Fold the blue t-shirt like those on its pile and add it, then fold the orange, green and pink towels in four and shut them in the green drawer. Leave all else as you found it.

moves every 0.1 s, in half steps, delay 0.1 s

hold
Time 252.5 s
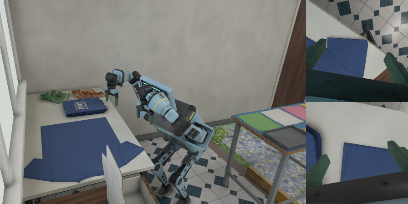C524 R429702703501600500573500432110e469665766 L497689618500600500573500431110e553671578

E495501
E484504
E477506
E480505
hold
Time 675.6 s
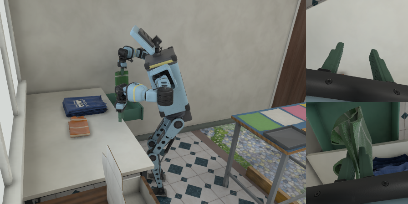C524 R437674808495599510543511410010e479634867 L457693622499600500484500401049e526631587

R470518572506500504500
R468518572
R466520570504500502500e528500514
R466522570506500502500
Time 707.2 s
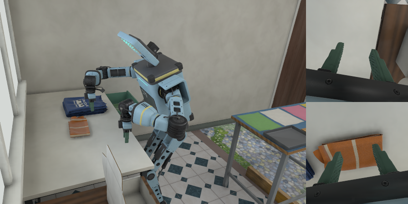C524 R400693654500600500541500409057e406648733 L471693561500600500525500403049e539646526

B503508508
hold
hold
hold
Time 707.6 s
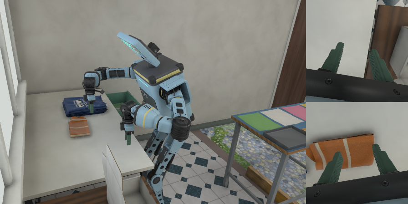C524 R401693649500600500543500410057e404648726 L474693557500600500527500404049e543646523

hold
hold
R494510490
R485522484500502500500
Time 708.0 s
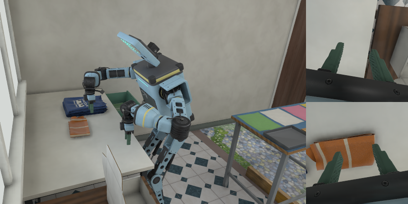C524 R401693649500600500543500410057e404648727 L474693557500600500526500404049e543646523

R477536474500504500500
R472544465500504500503
R470548461500504500500
R469550463500504500500
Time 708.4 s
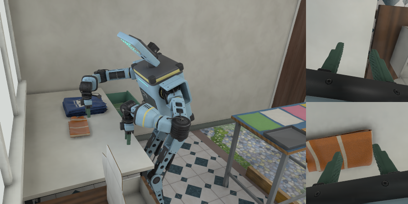C524 R396701643500600500541500409060e405651721 L474693557500600500526500404049e543646523

R470552466500506500500
R472554467501506503500
R475556473505504504500
R477558478511504505500
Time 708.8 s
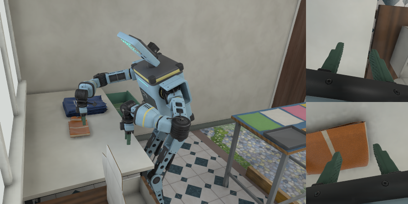C524 R389713635500600501537501407060e406656712 L474693557500600500526500404049e543646523

R477560483519504507500
R480560486523502508500
R486546493520500509500e516504443
R491532500516500508500
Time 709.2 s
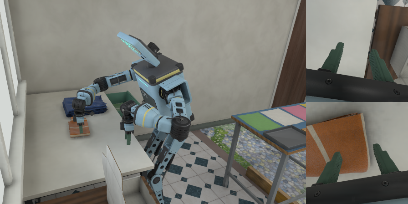C524 R385725632495599515535516408060e409659699 L474693557500600500526500404049e543646523

R495514502
hold
hold
hold
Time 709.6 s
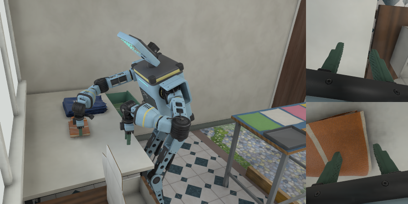C524 R384728632493598520535522409060e411660694 L474693557500600500526500404049e543646523

R500510500
R499522502502500501500
R499530502
R500528500
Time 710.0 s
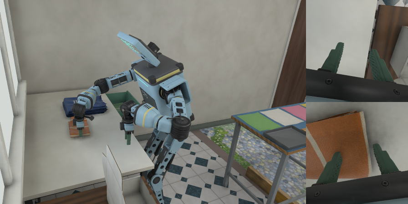C524 R384731632492597521534522409060e412661693 L474693557500600500526500404049e543646523

R502518501
hold
hold
R501506503502502501497
R501506503502502501491
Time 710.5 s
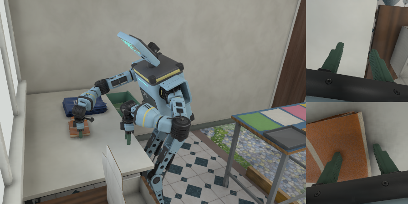C524 R384733632492598521534522409060e412662693 L474693557500600500526500404049e543646523

R497506505504500502500
R497504507505500503492
R495504511508500502500
R498504510508500502494
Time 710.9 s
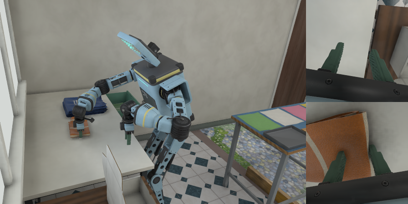C524 R384734633491597523534525409043e413662692 L474693557500600500527500404049e543646523

R498504510509500504500
R498504508509500504493
R497504512512500503500
R496504509512500503494
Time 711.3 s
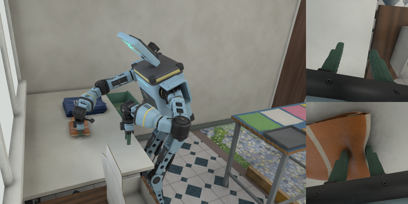C524 R383734634489595529533531411032e413662690 L474693557500600500526500404049e543646523

R496504509512500503500
R496502509512500503492
R495502511509500504500
R498502508507500503492
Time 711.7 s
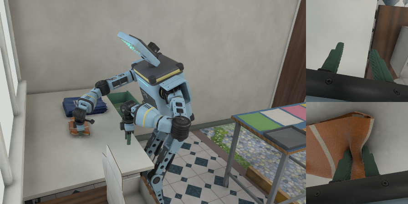C524 R383733636486592537532539414021e415662686 L474693557500600500526500404049e543646523

hold
R499504502
hold
R499504502500500500491
